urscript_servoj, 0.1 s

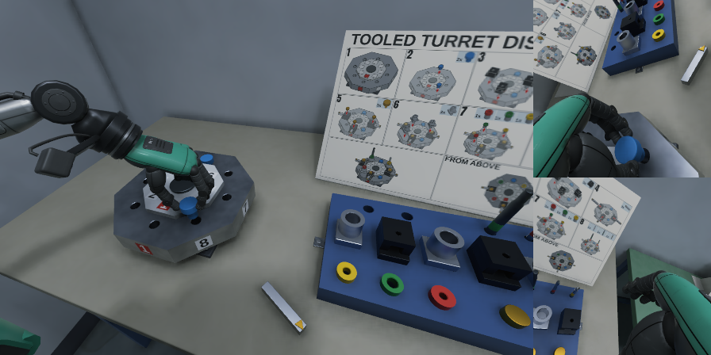R joints 140 87 -80 118 85 -112 48, 372 -401 307, 0 1 -100, 90 -43 0, 96, tips 15 -12 123, 21 106 124, 4 106 125, -13 107 122, -28 104 102. L joints 64 97 -49 129 116 -60 -32, 382 261 86, 0 0 -100, -49 87 0, 26, tips 15 -24 124, 24 -65 126, 6 -65 125, -10 -42 56, -22 -42 51. Torso joints 218. Base. Head 17 32. Camera 154 26 382, 72 25 -65, 29 -96 -5
servoj([2.4387, 1.5261, -1.3979, 2.0570, 1.4811, -1.9474, 0.8416]) # right
rq_move(0) # right
set_thumb([0.015, -0.012, 0.123]) # right
set_index([0.021, 0.106, 0.124]) # right
set_middle([0.004, 0.106, 0.125]) # right
set_ring([-0.013, 0.107, 0.122]) # right
set_little([-0.028, 0.104, 0.102]) # right
servoj([1.1110, 1.7011, -0.8499, 2.2486, 2.0233, -1.0424, -0.5602]) # left
rq_move(187) # left
set_thumb([0.015, -0.024, 0.124]) # left
set_index([0.024, -0.065, 0.126]) # left
set_middle([0.006, -0.065, 0.125]) # left
set_ring([-0.010, -0.042, 0.056]) # left
set_little([-0.022, -0.042, 0.051]) # left
set_torso([0.218])
set_base([0.000, 0.000, 0.0000])
set_head([0.2997, 0.5553])

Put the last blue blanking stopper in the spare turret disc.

servoj([1.1070, 1.6985, -0.8530, 2.2460, 2.0189, -1.0386, -0.5624]) # left
rq_move(226) # left
set_thumb([0.016, -0.042, 0.119]) # left
set_index([0.023, -0.056, 0.123]) # left
set_middle([0.006, -0.057, 0.122]) # left
set_ring([-0.010, -0.043, 0.056]) # left
set_little([-0.021, -0.041, 0.052]) # left
set_base([0.000, 0.000, -0.0001])
